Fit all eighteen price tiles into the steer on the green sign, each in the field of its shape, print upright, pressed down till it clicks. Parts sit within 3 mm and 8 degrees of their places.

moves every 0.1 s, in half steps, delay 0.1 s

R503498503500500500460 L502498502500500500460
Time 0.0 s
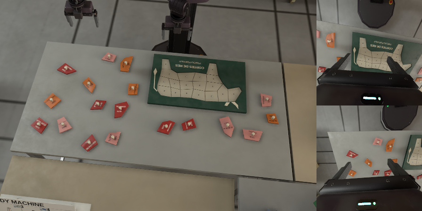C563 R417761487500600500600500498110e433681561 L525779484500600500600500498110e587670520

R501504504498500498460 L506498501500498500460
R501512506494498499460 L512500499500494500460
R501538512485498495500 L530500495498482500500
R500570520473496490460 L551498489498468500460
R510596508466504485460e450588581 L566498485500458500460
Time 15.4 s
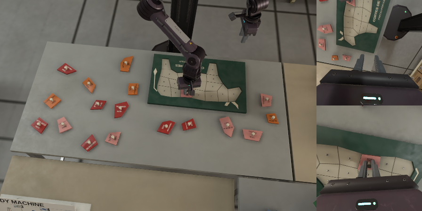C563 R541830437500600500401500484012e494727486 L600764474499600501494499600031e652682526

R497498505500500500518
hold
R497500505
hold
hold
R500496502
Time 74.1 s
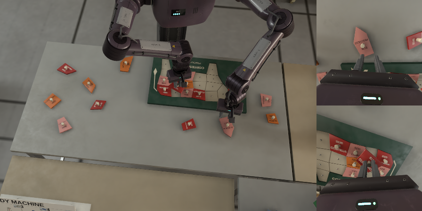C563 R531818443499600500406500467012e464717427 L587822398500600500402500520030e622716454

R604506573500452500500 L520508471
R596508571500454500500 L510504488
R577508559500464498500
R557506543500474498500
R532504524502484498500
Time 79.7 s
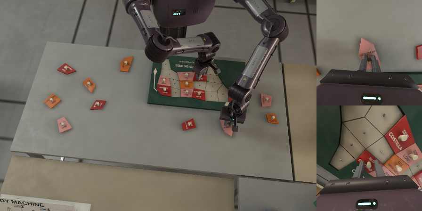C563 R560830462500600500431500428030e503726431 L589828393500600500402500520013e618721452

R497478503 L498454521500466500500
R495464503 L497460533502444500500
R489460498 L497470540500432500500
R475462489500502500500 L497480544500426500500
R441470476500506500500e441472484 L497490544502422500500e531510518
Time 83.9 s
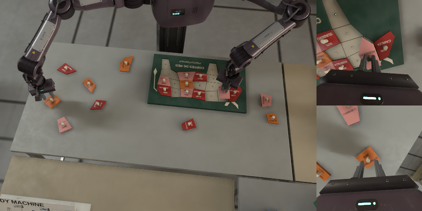C563 R366824425500600500404500472030e402726484 L588821437500600500587500451013e646725474

L503500503
hold
hold
R503500503 L502500502
R505506503 L500508502
R505516503 L501518504
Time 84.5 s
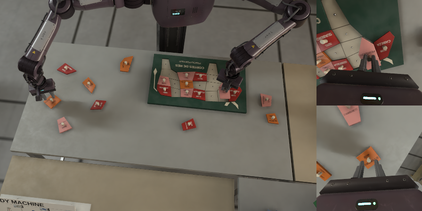C563 R366825425500600500404500472030e402726484 L589821437500600500587500451013e646725474

R504522501 L500522502
R504522499 L502520502
R502518502 L502512502
R501512504500500500470 L500504502
R501506504
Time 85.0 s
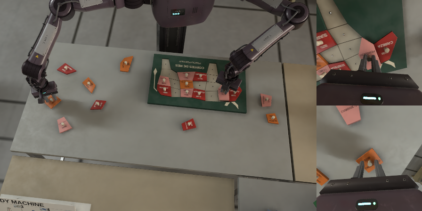C563 R367830425500600501404500472030e403726481 L589826437500600500587500451013e646727474

hold
R502498502498500500500
hold
hold
hold
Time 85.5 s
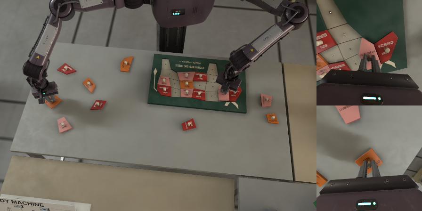C563 R367832425500600500404500472013e403726481 L588826437500600500587500451013e645727474

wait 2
L502500502500498500500
L502502502
L500506502
L500510502
R500498502 L502514502
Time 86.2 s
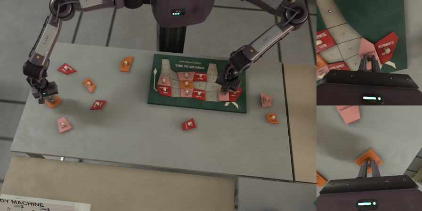C563 R367832425500600500404500472012e403726481 L588827437500600500587500452013e645728474

L502516502
L501520504
L501526504
L501528504
L501522504
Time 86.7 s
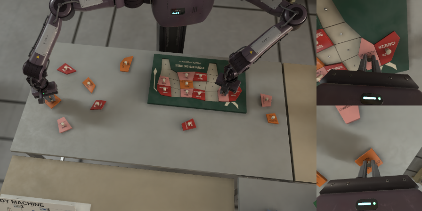C563 R367832425500600500404500472012e403726481 L589830437500600500587500452013e645729473

L501508504
L501498504
L501494504
hold
hold
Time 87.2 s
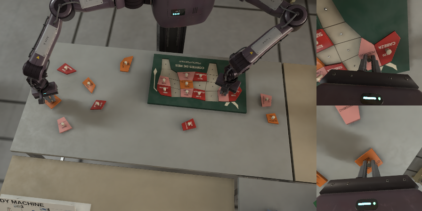C563 R367832425500600500404500472012e403727481 L589830437500600500587500452013e645729473

R501486504 L501496504500500500518
R503472503
R513462503500502500500 L501498504
R528456504500504500500
R561456505500508500500
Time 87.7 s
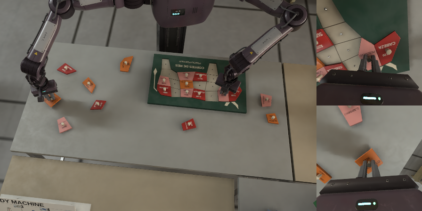C563 R369826425500600500404500473012e402726484 L589830437500600500587500452016e645729473

R594460508500510500500 L502494502
R616468507500514500500 L502478502
R626478507502516498500 L504464501e502476500
R630488506502516498500 L510460498500498500500e502474502
R631494508500516498500 L518462490
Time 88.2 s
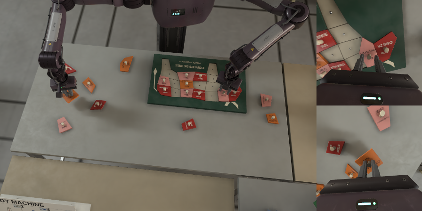C563 R397817426500600500401500485012e400727496 L589824437500600500588500452031e646727474

R631498508500516500500 L544470478500494500500
R631498508500516500500 L572478464500488500500
R631498508500516498500 L590486453500486500500
R631498508502516498500 L597490450500486500500
R629498508502516500500 L599498447500486500500
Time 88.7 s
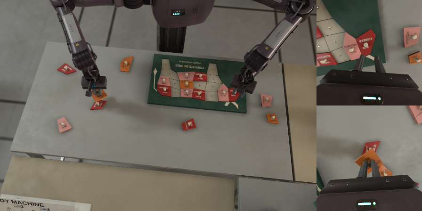C563 R432817428500600500400500500012e401726492 L606818427500600500592500460031e650723480

R629500508500516500500e520488414 L599504447500486500500e500496500
R631500508500516498500e529484401 L599510447500486498500e493496489
R630498506500516498500e546484392 L597514448498484498500
R626498507500516500500e561488386 L593518451498486500500
R629498508500516500500e573490385 L590518453500486500500
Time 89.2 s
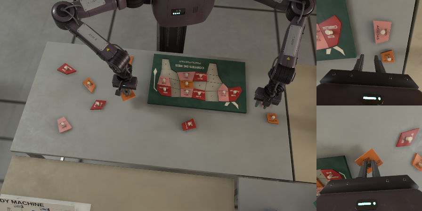C563 R472817429499600500401499517012e411722461 L635821411499600500597501474031e649723478

R629498508500516498500e585494393 L572518464500488498500
R629498508500516498500 L551512472498492498500
R627498509500518500500 L531506485
R629498508500518500500e621492418 L515502495500498498500
R629498508500516498500e633486434
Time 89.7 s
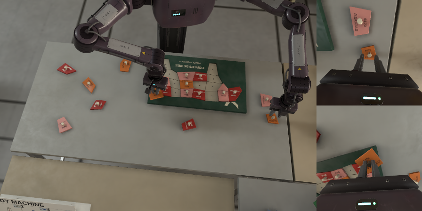C563 R504817430499600500405499531012e432722439 L648824403500600500598500481031e645726473

R626498507500516498500e630496451
R627500509500516498500e629504465
R629500508500516498500e632492477 L498496500
R626504507500516500500e635498490
R625506507500514500500e632498503
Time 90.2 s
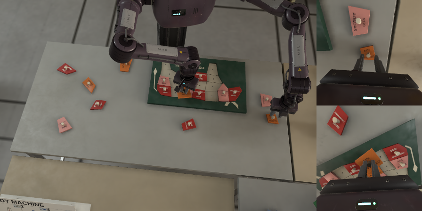C563 R540818432500600500411499545012e469720426 L649824403500600500598500481031e645726472

R621508508500514498500e627498517
R614508505498514498500e612506522
R592506506498512498500e587518524
R567504506500508498500e564516523
R538502504500504498500
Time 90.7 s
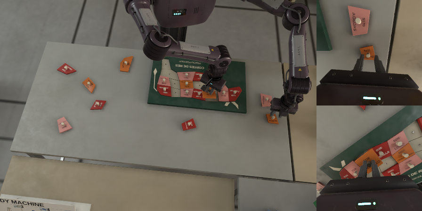C563 R570820433499600500417499556012e501721430 L649825403500600500598500481031e644726472

R515500501500502498500
R502500500
hold
hold
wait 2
R495498503 L497496503
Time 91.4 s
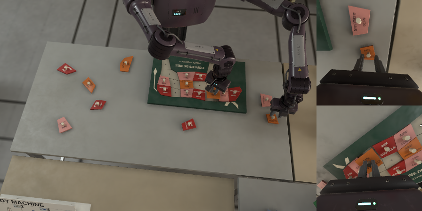C563 R574821433500600500418500557012e506722432 L649824403500600500598500481031e644726472

R493500504 L495496503
L495496503
hold
hold
R498508500 L497508503
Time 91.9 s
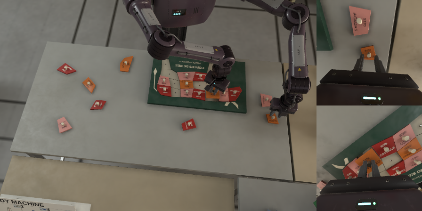C563 R573821433500600500418500557012e505722432 L648824403500600500598500481031e645726472

R496518501 L496518501
R497520503 L496522499
R498518502 L496522501
R498512502 L497518503
R498506502 L497512503500500500470
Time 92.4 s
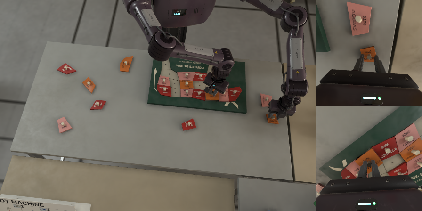C563 R573825433500600500418500557012e506725432 L648829403500600500598500481031e643728471

L497506503
L497502503
hold
L498498502
hold
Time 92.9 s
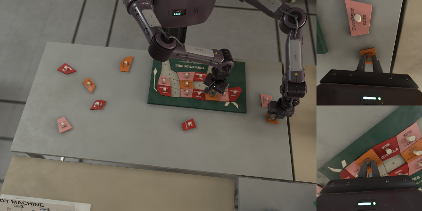C563 R574826433500600500418500557012e506726432 L648832403500600500598500481014e643730470

hold
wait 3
R498502502
R498506502
R498510502
R498512500
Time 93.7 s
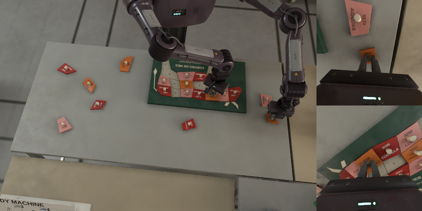C563 R574827434500600500418500557012e506726432 L648831403500600500598500481013e643730470

R496514501
R497518503
R497524503
R497526503
R497522503
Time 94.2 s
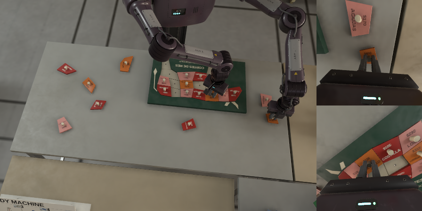C563 R574830433500600500418501557013e507728433 L648831403500600500598500481013e643730470

R497508503
R497498503
R497494503
hold
hold
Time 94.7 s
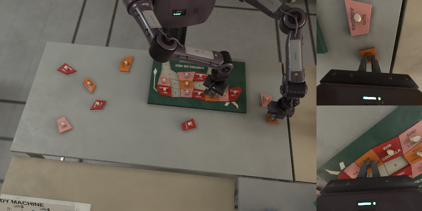C563 R574830433500600500418500557013e507728433 L648832403500600500598500481013e643730470

R498496502500500500518
hold
R498498502
L497496503
L497486503
R496494501 L497474503
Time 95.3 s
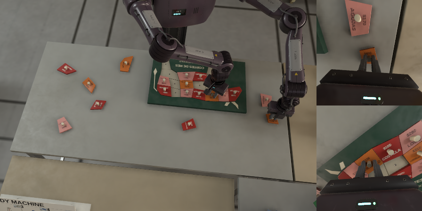C563 R574830434500600500418500557029e507728433 L648831403500600500598500481013e643730471

R496478501 L489462505500506500500
R494462501 L477456509500516500500
R488458501 L450454515500536500500
R473462500 L423458523500556500500e508466508
R440468497500496500500 L404468530500572500500
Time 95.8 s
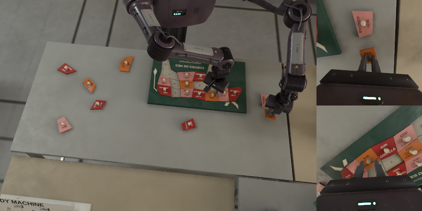C563 R572822433500600500418500557031e505724432 L640821405500600500592500462013e646724474

R406476492500494500500e419470475 L394480532500578500500
R385486491500494500500 L392490532500580500500
R375490491500492500500 L394494532500580500500
R373494489500492500500 L394498532502580500500
R373498489500492500500 L394498532502580500500e472488467
